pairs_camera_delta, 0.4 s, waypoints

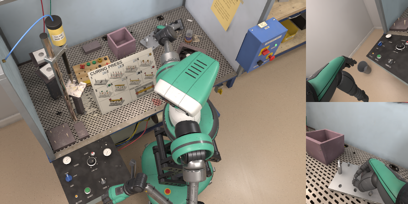R 21 -450 2264, -42 68 60, -65 -69 32, 0, tips 14 36 124, 16 57 126, 7 45 64, -10 43 57, -22 41 52. L -166 435 1487, -4 52 86, 99 -13 12, 96, tips 15 12 123, 21 -106 124, 4 -106 125, -13 -107 122, -28 -104 102. Base. Camera 1758, 4 -52 -86

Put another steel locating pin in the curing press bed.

R: position x=+5 y=-4 z=+3 rotation rx=+0.1 ry=+0.1 rz=+0.0 grip=+1 thumb thumb_x=+0 thumb_y=+7 thumb_z=-2 index index_x=+1 index_y=-8 index_z=-2 middle middle_x=+0 middle_y=-1 middle_z=+0 ring ring_x=+0 ring_y=-1 ring_z=-1 little little_x=+1 little_y=-1 little_z=-1 | L: position x=+0 y=+0 z=+0
